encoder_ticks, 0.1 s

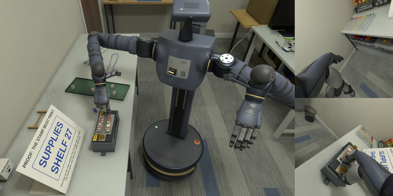R joints 102 86 -107 129 83 -49 7, 423 -286 924, -2 -1 -100, 80 61 -2, 16, tips 14 32 124, 23 62 125, 5 63 125, -10 42 56, -22 42 51. L joints 74 73 -37 120 79 -98 40, 460 338 1114, 0 0 -100, -100 0 0, 96, tips 15 12 123, 21 -106 124, 4 -106 125, -12 -107 122, -28 -104 102. Torso joints 645. Base. Camera 998 241 1690, -66 -32 -67, -44 90 0
3208,3031,827,3513,2998,1486,2124,16,14,32,124,23,62,125,5,63,125,-10,42,56,-22,42,51,2889,2874,1624,3416,2941,936,2503,96,15,12,123,21,-106,124,4,-106,125,-12,-107,122,-28,-104,102,645,0,0,2048

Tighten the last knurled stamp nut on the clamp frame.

3200,3029,834,3551,2878,1460,2327,1,16,48,119,22,55,123,6,54,122,-10,44,56,-22,42,51,2889,2874,1624,3416,2941,936,2503,96,15,12,123,21,-106,124,4,-106,125,-12,-107,122,-28,-104,102,645,0,0,2048
